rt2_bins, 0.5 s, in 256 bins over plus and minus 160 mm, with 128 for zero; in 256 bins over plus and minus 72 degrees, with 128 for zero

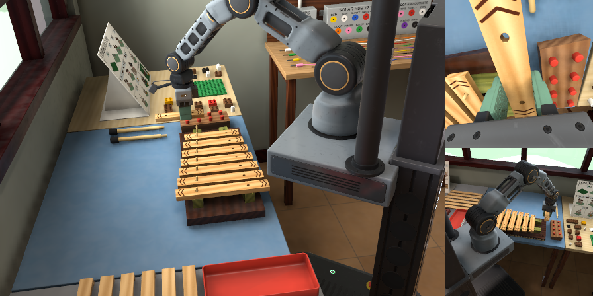R 590 -29 105, 0 0 -100, 61 -80 0, 35. Base. Camera -252 1101 805, 45 -73 -52, -86 -50 -5

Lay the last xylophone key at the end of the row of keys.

0 121 118 129 128 128 128 255 128 128 128
